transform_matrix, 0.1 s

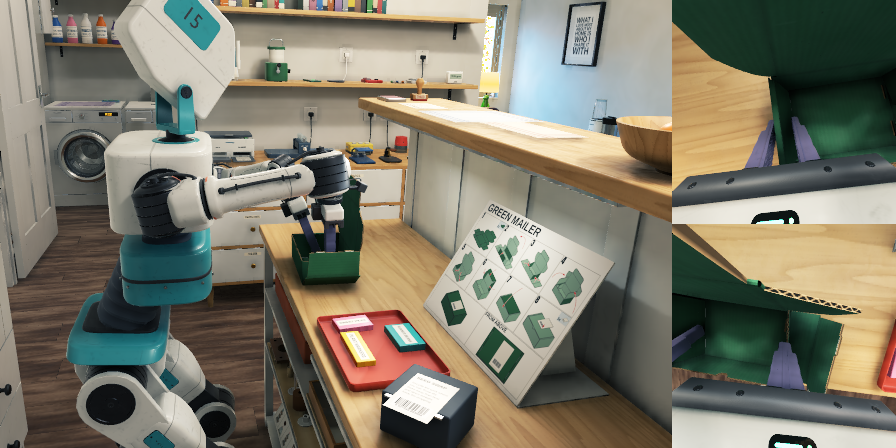R 436 60 866, 5 9 -99, -2 -100 -9, 0. L 436 272 830, 38 -3 -92, -3 -100 2, 29. Base. Camera 132 -1316 1400, 22 93 -29, 98 -22 3
right matrix: 0.999 -0.018 0.048 0.436 -0.022 -0.996 0.089 0.060 0.046 -0.090 -0.995 0.866; gripper: 0.000
left matrix: 0.924 -0.028 0.380 0.436 -0.020 -0.999 -0.025 0.272 0.381 0.016 -0.924 0.830; gripper: 0.029
base: 0.000 0.000 0.000

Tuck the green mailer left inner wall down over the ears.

right matrix: 0.999 -0.017 0.041 0.436 -0.020 -0.996 0.084 0.060 0.039 -0.085 -0.996 0.857
left matrix: 0.927 -0.025 0.375 0.436 -0.021 -1.000 -0.013 0.276 0.375 0.004 -0.927 0.827; gripper: 0.000
